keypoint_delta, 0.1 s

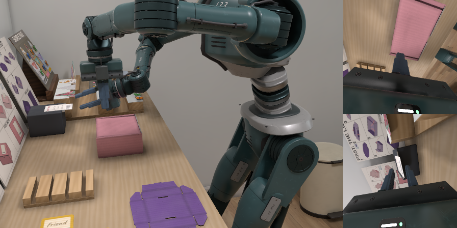R -323 362 1343, -96 27 -2, 26 96 5, 30. L -200 308 1101, 0 100 0, 98 0 20, 0. Base. Camera 451, -2 30 95, 100 5 0

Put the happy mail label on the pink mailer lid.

R476508493503510500498490499 L500500500 B500500500
